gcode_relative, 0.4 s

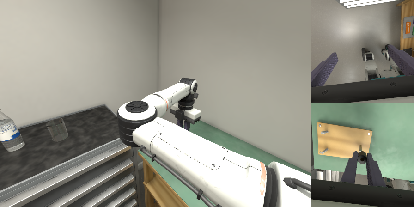R 438 -476 142, -1 0 -100, -100 1 1, 21. L 409 164 316, 0 0 -100, 0 -100 0, 128. Base. Head -40 25. Camera 141 -59 556, 70 -58 -42, -64 -77 0

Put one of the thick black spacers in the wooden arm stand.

T1 G91 G1 X1.9 Y0.6 Z-8.9 A0.0 B0.0 C0.0 S0.5
